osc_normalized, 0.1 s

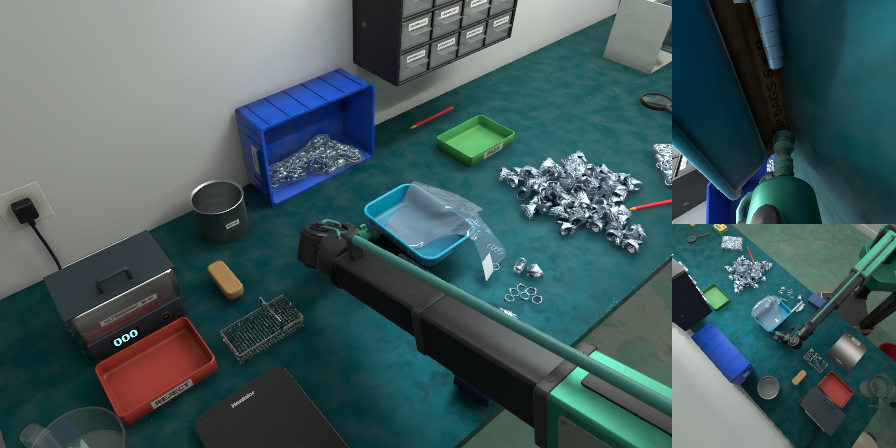R 753 475 14, 71 -52 -47, -39 26 -88, 40. Camera -62 425 798, 73 12 -68, 13 -99 -4

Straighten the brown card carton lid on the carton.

[0.025, -0.018, 0.002, 0.000, 0.000, 0.000, -1.00]
